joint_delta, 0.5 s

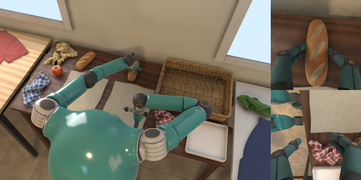R joints 75 53 -68 143 77 -94 103, 258 -121 885, -1 1 -100, 100 1 -1, 79, tips 0 -49 145, 12 48 147, -12 48 147. L joints 81 11 -55 34 -139 59 -44, 706 44 796, 49 2 -87, 4 -100 0, 54, tips 0 39 145, 12 -30 147, -12 -35 146. Torso joints 467. Base. Camera -331 -261 2050, 56 15 -81, 29 -96 2

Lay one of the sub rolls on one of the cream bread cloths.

R500500500500500500500499t500500500i500500500m500500500 L471594519715512593484484t500493500i500505499m500505500 B500500500
